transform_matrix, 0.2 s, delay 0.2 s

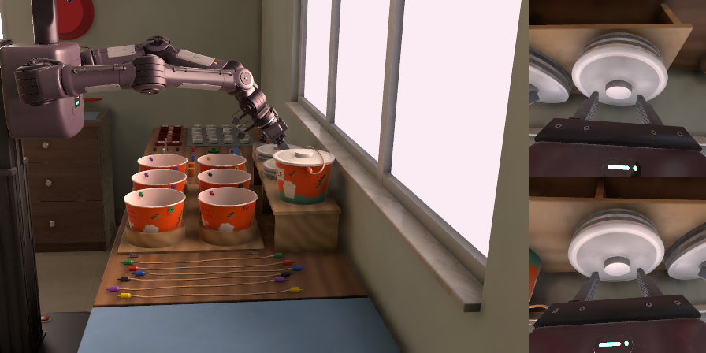R 792 -87 184, 57 6 -82, -11 99 -1, 68. L 788 111 184, 57 -5 -82, 9 100 0, 68. Base. Camera 518 -1900 644, 10 95 -28, 99 -10 2
right matrix: -0.814 -0.113 0.570 0.792 -0.095 0.994 0.061 -0.087 -0.573 -0.005 -0.819 0.184; gripper: 0.068
left matrix: -0.818 0.094 0.567 0.788 0.077 0.996 -0.055 0.111 -0.570 -0.001 -0.822 0.184; gripper: 0.068
base: 0.000 0.000 0.000

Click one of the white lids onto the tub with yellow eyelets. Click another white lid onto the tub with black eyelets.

right matrix: -0.814 -0.113 0.569 0.795 -0.094 0.994 0.063 -0.086 -0.573 -0.002 -0.820 0.172; gripper: 0.045
left matrix: -0.814 0.095 0.573 0.791 0.079 0.996 -0.052 0.111 -0.575 0.003 -0.818 0.172; gripper: 0.045
